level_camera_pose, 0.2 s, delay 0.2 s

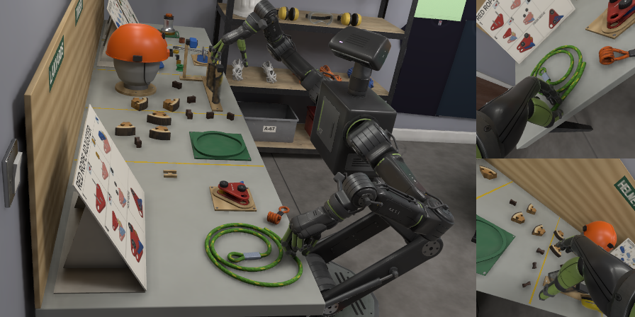R 41 578 1965, 0 100 -1, -100 0 -9, 96, tips 15 -12 123, 21 106 124, 4 106 125, -13 107 122, -28 104 102. L 250 788 1127, -1 100 2, 100 1 8, 12, tips 15 -33 124, 24 -57 124, 6 -63 124, -10 -41 63, -21 -40 57. Base. Camera 1659, 5 44 90, 99 -12 0
R510644741500600499400500491096t500500500i500500500m500500500r500500500l500500500 L563697532499600502600501508012t500500500i500500500m500500500r500500500l500500500 B500500500

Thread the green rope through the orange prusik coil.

R510645741500600499400500491096 L563696532499600502600501508028t501505501i498483501m500494501r500500503l500500502
